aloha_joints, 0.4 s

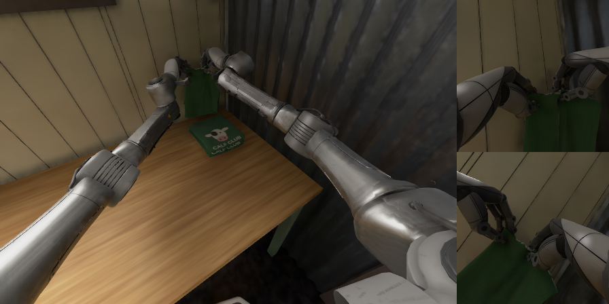R joints 66 28 -42 57 30 -21 31, 971 -131 274, 64 26 -72, 68 24 69, 1, tips 18 46 132, 24 63 136, 7 64 136, -11 57 132. L joints 68 5 -30 34 -36 -8 104, 960 -56 269, 64 -55 -55, -71 -14 -69, 3, tips 18 -46 132, 26 -65 136, 7 -65 136, -11 -58 131. Torso joints 692. Base. Head -14 45. Camera 137 -21 594, 69 -17 -71, -25 -97 0
[1.187, 0.091, -0.529, 0.585, -0.630, -0.135, 1.808, 0.02, 0.018, -0.046, 0.132, 0.026, -0.065, 0.136, 0.007, -0.065, 0.136, -0.011, -0.058, 0.131, 1.151, 0.486, -0.725, 0.993, 0.517, -0.375, 0.539, 0.01, 0.018, 0.046, 0.132, 0.024, 0.063, 0.136, 0.007, 0.064, 0.136, -0.011, 0.057, 0.132, 0.692, 0.000, 0.000, 0.000, -0.248, 0.779]

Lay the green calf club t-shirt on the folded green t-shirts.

[1.121, 0.206, -0.733, 0.792, -0.496, -0.224, 1.893, 0.00, 0.020, -0.069, 0.121, 0.022, -0.046, 0.128, 0.006, -0.054, 0.131, -0.011, -0.058, 0.131, 1.088, 0.484, -0.683, 1.103, 0.402, -0.467, 0.591, 0.00, 0.020, 0.069, 0.121, 0.022, 0.045, 0.128, 0.006, 0.054, 0.131, -0.011, 0.056, 0.131, 0.691, 0.000, 0.000, -0.001, -0.248, 0.779]
